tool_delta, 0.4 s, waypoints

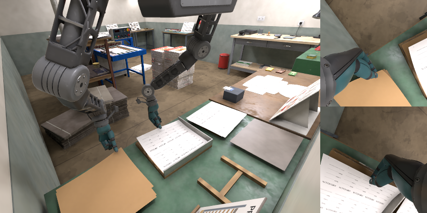R -27 589 749, 49 57 -66, -25 82 51, 0, tips 15 39 125, 16 53 126, 6 44 69, -10 41 61. L -239 579 570, 52 56 -64, 41 -82 -39, 0, tips 14 -38 126, 17 -52 126, 6 -44 68, -10 -41 61. Base. Camera 1465, -2 51 86, 100 4 0

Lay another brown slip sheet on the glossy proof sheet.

R500508488500500500505t500494500i499508500m500500506r500498505 L446468515500500500506t501507499i499490499m500500506r500501505 B500500500
